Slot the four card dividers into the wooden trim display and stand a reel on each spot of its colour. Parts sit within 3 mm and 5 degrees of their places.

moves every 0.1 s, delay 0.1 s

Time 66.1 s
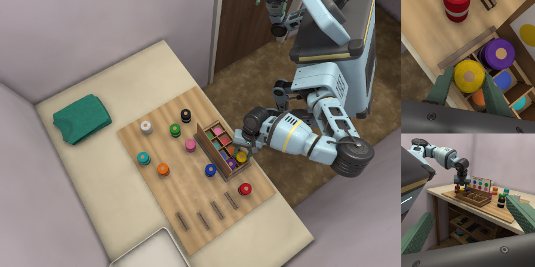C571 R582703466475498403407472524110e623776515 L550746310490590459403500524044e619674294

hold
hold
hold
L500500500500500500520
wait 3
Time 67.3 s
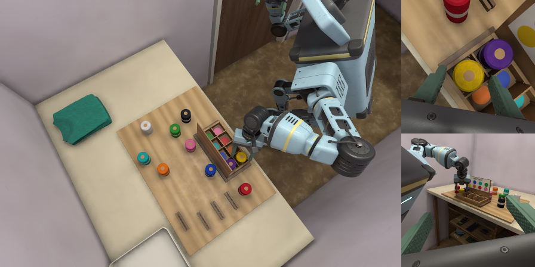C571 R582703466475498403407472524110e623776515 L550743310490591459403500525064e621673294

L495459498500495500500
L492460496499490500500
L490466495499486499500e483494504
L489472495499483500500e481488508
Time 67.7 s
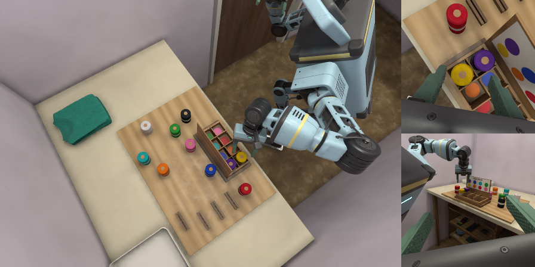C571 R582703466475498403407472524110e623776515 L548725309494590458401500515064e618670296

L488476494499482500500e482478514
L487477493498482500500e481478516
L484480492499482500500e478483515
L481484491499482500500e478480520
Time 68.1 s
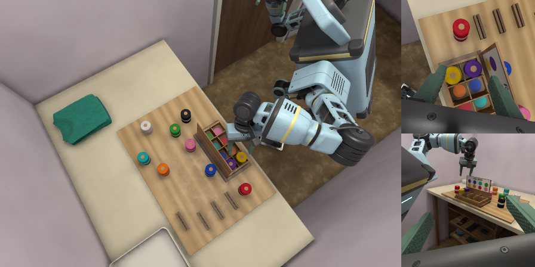C571 R582703466475498403407472524110e623776515 L542714306507590456401501487064e609661302

L479487490498482500500e475481521
L477490490498483500500e471490517
L476495488499483500500
L476499488499482500500
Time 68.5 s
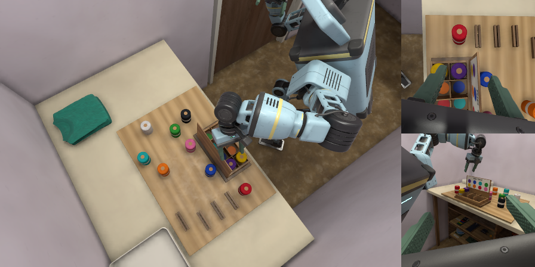C571 R582703466475498403407472524110e623776515 L533709301519589458408501460064e596656310

L476502488499482500500
L476505489499482500500
L477510490499482500500
L478514491499483499500
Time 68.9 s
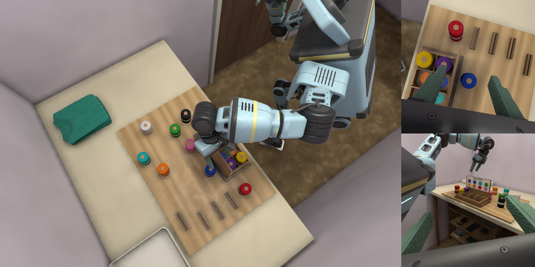C571 R582703466475498403407472524110e623776515 L522711296531588464423501436064e581659316

L482518494499483499500
L487522497499482500500
L493524500499482500500
L497526502499482499500
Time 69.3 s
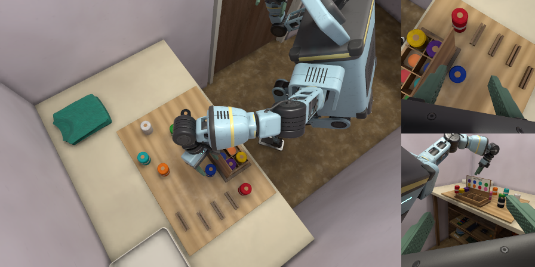C571 R582703466475498403407472524110e623776515 L515719293541587473444501417064e568666320

L501527504500482499500e487511505
L504527506500483499500e492508503
L506527507499486500500e495504502
L507529507500489500500e497503501
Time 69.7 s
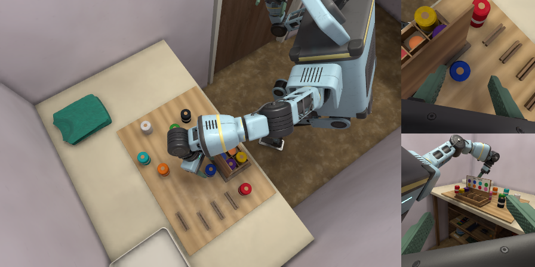C571 R582703466475498403407472524110e623776515 L516731295548586484467501405064e564670322

L505522505500493500500
L502514502500497500500
L501507501
hold
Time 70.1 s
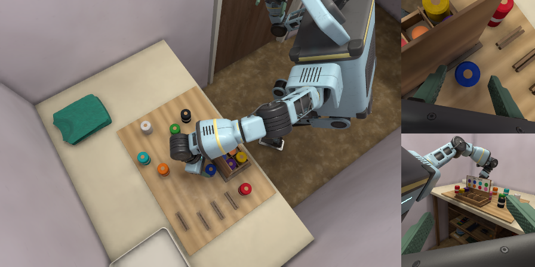C571 R582703466475498403407472524110e623776515 L518740297550586488476500403064e563672321

L500500500
hold
hold
L501503499
L502508497
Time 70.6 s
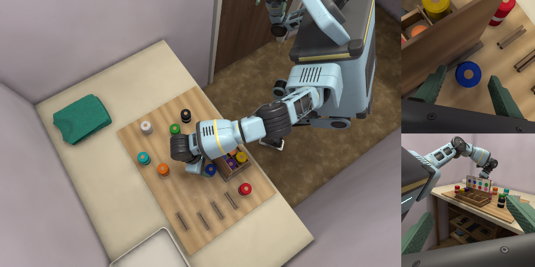C571 R582703466475498403407472524110e623776515 L518740297550586488476500403064e563672321

L501513497
L500517499
L500515500
L500511500
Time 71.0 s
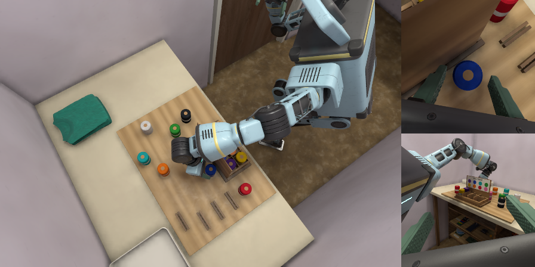C571 R582703466475498403407472524110e623776515 L519747296550586488476500403064e563674320

hold
L500502500
hold
hold
L500500500500500500460
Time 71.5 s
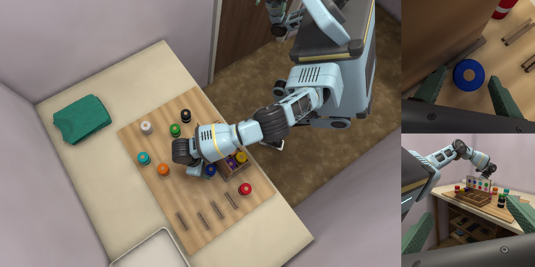C571 R582703466475498403407472524110e623776515 L519748296550586488476500403064e562675320

L500500500500500500460
L500500500500500500460
L500500500500500500460
L500499500500500500490
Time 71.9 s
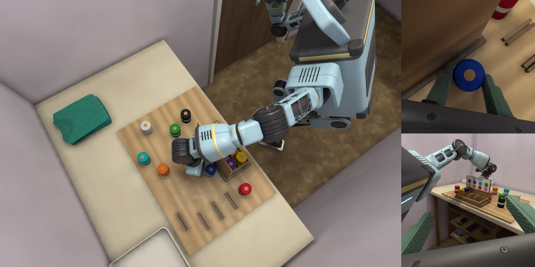C571 R582703466475498403407472524110e623776515 L519748296550586488476500403044e562675320

L500495500500500500490
L500488500500500500490
L499477499500501500500
L497466498500503499500
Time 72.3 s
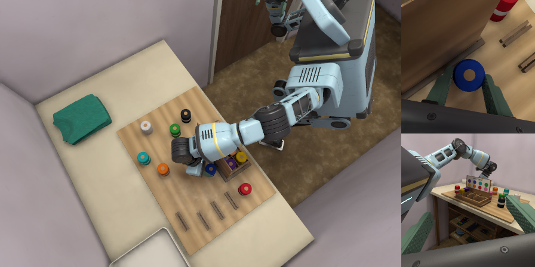C571 R582703465475498403407472524110e623776515 L518743296549586488475500403044e563673321

L495461497500507499500
L495462497500513500500
L497466497500516500500
L498469498500517500500
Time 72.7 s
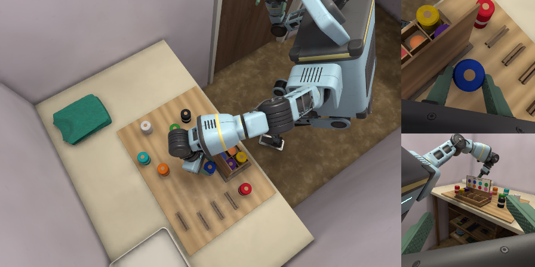C571 R582703466475498403407472524110e623776515 L516726295547586480459501409044e565666324

L498471499500518500500
L499471500499518500500
L501471501499517500500
L503471502500517500500e516485499
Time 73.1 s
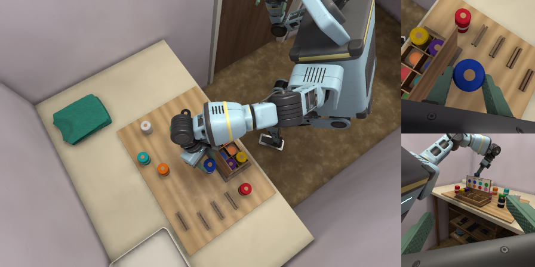C571 R582703466475498403407472524110e623776515 L516713295539586467436500423044e570659326

L506472505500518499500e520484497
L509474508500518499500
L513477512500517500500
L517482515500517500500
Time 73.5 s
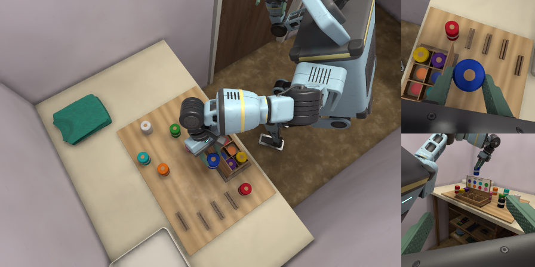C571 R582703466475498403407472524110e623776514 L520702298529586458417501444044e581651325

L520488517500517500500e533491487
L521493518500517500500e532498481
L521499519501517499500
L521505519501517499500
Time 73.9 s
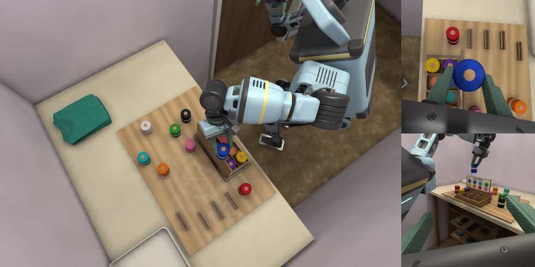C571 R582703465475498403407472524110e623776514 L528699307517586452405501468044e595648319

L518513517500517500500
L513519515500517500500
L507524511501518500500
L503528507501518500500
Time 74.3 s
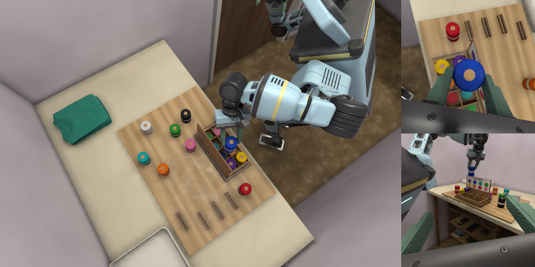C571 R582703466475498403407472524110e623776515 L534706314503586449400501495044e604650313

L499530504500517499500
L496531502500517499500
L494531500500514500500
L494529499500509500500
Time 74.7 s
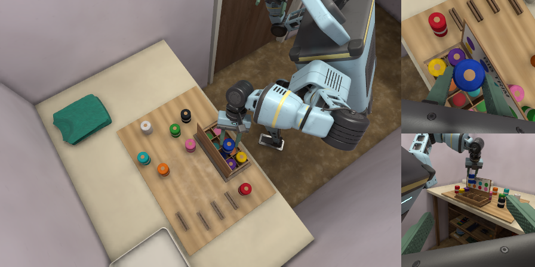C571 R582703466475498403407472524110e623776515 L533720315491586450402501520044e605656307

L496522499500505500500
L498514500
L500506500
L501502500
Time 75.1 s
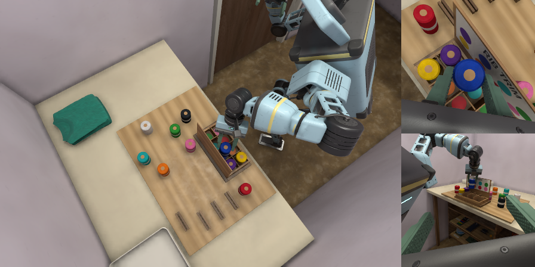C571 R582703466475498403407472524110e623776515 L532727314489586451403501524044e604658306

hold
hold
L499505499
L498512499501501500500
L498520499
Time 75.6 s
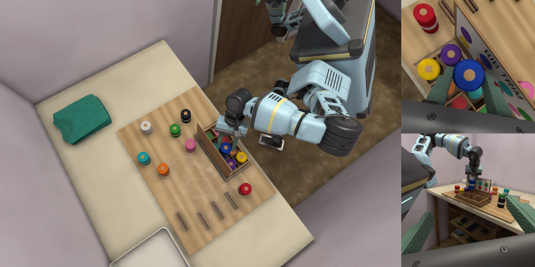C571 R582703466475498403407472524110e623776515 L532729314489586451403501524044e603660305

L499526499
L500527499
L500525500
L500519500
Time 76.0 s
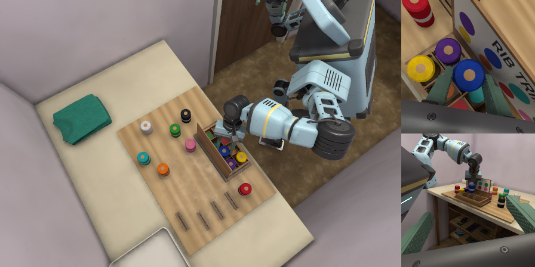C571 R582703466475498403407472524110e623776515 L532740314489587452403501525044e599663303

L500515500
L500511500
L500507500
L500504500
